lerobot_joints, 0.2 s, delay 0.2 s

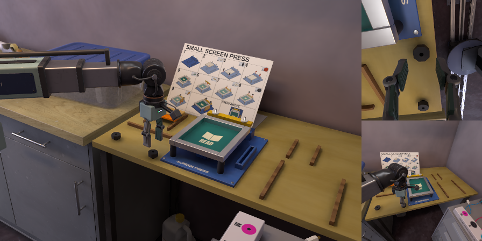R joints 53 92 79 80 0 -93 -136, 423 -491 70, 0 0 -100, -99 12 0, 45. Torso joints 681. Base. Camera -400 -1052 644, 78 44 -45, 51 -86 4
{"j1.pos": 52.7, "j2.pos": 92.5, "j3.pos": 78.6, "j4.pos": 79.7, "j5.pos": -0.1, "j6.pos": -92.7, "j7.pos": -135.6, "grip.pos": 47, "t1.pos": 681.1, "forward.pos": 0.0, "left.pos": 0.0, "turn_left.pos": 0.0}

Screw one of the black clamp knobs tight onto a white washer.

{"j1.pos": 52.7, "j2.pos": 90.7, "j3.pos": 78.3, "j4.pos": 79.4, "j5.pos": -0.1, "j6.pos": -91.0, "j7.pos": -135.6, "grip.pos": 47, "t1.pos": 681.0, "forward.pos": 0.0, "left.pos": -0.1, "turn_left.pos": 0.0}
